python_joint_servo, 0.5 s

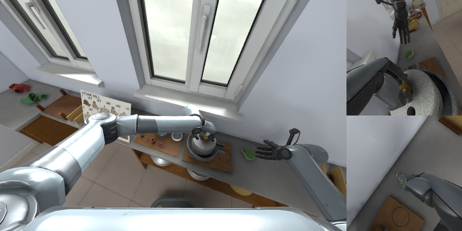R joints -32 46 13 117 54 -64 110, 406 -454 180, 50 64 -58, 1 -68 -73, 9, tips 71 87 86, 30 109 119, 6 116 126, -18 110 120. L joints 62 19 -80 90 68 -44 -4, 456 -186 188, -3 0 -100, -7 100 0, 21, tips 18 -26 123, 25 -62 124, 6 -65 124, -14 -43 56. Torso joints 773. Base. Head 0 50. Camera 126 1 784, 64 0 -77, 0 -100 0
right.servo_j([-0.554, 0.803, 0.233, 2.047, 0.948, -1.109, 1.924])
right.gripper.move(0.009)
right.move_thumb(0.071, 0.087, 0.086)
right.move_index(0.030, 0.109, 0.119)
right.move_middle(0.006, 0.116, 0.126)
right.move_ring(-0.018, 0.110, 0.120)
left.servo_j([1.077, 0.330, -1.394, 1.562, 1.184, -0.770, -0.072])
left.gripper.move(0.021)
left.move_thumb(0.018, -0.026, 0.123)
left.move_index(0.025, -0.062, 0.124)
left.move_middle(0.006, -0.065, 0.124)
left.move_ring(-0.014, -0.043, 0.056)
torso.move(0.773)
base.move(0.000, 0.000, 0.000)
head.move(0.002, 0.873)

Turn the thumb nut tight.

right.servo_j([-0.550, 0.804, 0.231, 2.040, 0.951, -1.109, 1.921])
right.move_index(0.029, 0.109, 0.119)
left.servo_j([1.111, 0.296, -1.372, 1.490, 1.353, -0.803, -0.308])
left.gripper.move(0.006)
left.move_thumb(0.021, -0.070, 0.101)
left.move_index(0.023, -0.042, 0.115)
left.move_middle(0.006, -0.042, 0.113)
left.move_ring(-0.013, -0.042, 0.056)
head.move(0.005, 0.872)
